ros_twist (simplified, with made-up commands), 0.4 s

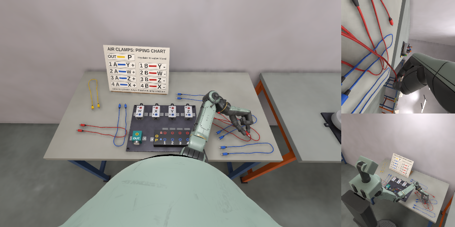R 482 -401 89, -77 -39 -50, 44 -90 2, 0, tips 19 44 149, 21 71 150, 8 54 76, -14 52 68. Base. Head 0 56. Camera 102 0 821, 56 0 -83, 0 -100 0

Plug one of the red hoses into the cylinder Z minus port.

twist: {linear: {x: 0.000, y: 0.003, z: 0.008}, angular: {x: 0.04, y: -0.09, z: -0.02}}
gripper: {position: 0.000}
thumb: {thumb_x: 0.000, thumb_y: 0.000, thumb_z: 0.000}
index: {index_x: 0.000, index_y: 0.000, index_z: 0.000}
middle: {middle_x: 0.000, middle_y: 0.000, middle_z: 0.000}
ring: {ring_x: 0.000, ring_y: 0.000, ring_z: 0.000}
cmd_vel: {linear: {x: 0.000, y: 0.000}, angular: {z: 0.000}}
head: {pan: 0.00, tilt: 0.00}
